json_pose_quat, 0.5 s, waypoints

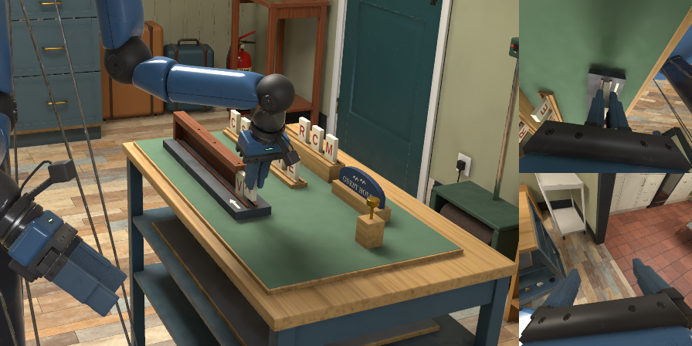R 403 -438 223, 80 12 -58, 34 -90 28, 94. L 386 245 98, -23 25 -94, -75 -67 0, 11. Base. Camera 793 -1176 720, -25 89 -38, 96 29 4
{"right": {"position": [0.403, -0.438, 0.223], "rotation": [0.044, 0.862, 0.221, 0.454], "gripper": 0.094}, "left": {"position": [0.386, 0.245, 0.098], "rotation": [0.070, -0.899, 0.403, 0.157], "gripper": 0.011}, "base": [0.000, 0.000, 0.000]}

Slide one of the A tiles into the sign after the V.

{"right": {"position": [0.402, -0.438, 0.223]}, "left": {"position": [0.386, 0.246, 0.082], "rotation": [0.072, -0.901, 0.398, 0.156], "gripper": 0.000}}
